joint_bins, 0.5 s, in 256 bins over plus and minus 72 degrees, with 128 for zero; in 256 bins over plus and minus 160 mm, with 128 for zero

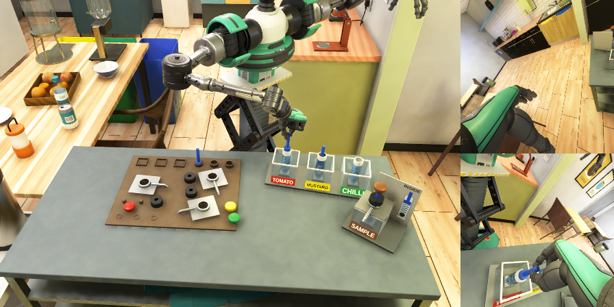R joints 104 76 -105 107 127 -68 -70, 401 -249 194, 2 2 -100, -3 100 2, 0, tips 15 36 124, 16 58 125, 7 45 63, -10 43 56, -22 42 51. L joints 111 86 -62 108 92 -100 22, 380 399 464, 0 0 -100, -100 0 0, 96, tips 15 12 123, 21 -106 124, 4 -106 125, -13 -107 122, -28 -104 102. Torso joints 337. Base. Camera 1083 -1080 985, -59 49 -64, 65 76 -1

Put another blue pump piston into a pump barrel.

125 128 127 128 127 131 126 0 128 128 128 128 128 128 128 128 128 128 128 128 128 128 128 128 128 128 128 128 128 128 255 128 128 128 128 128 128 128 128 128 128 128 128 128 128 128 128 128 128 128
